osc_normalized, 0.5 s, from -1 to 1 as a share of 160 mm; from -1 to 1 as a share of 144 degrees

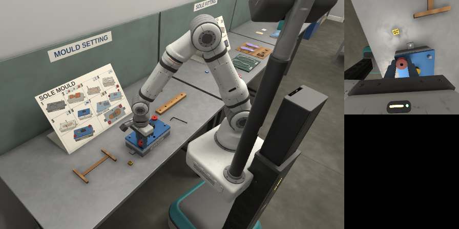R 311 342 79, 0 0 -100, 99 12 0, 30. Base. Camera -323 750 885, 56 -52 -64, -64 -77 6

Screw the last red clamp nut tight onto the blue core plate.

[-0.004, 0.003, -0.001, 0.000, 0.000, -0.179, 1.00, 0.000, 0.000, 0.000]
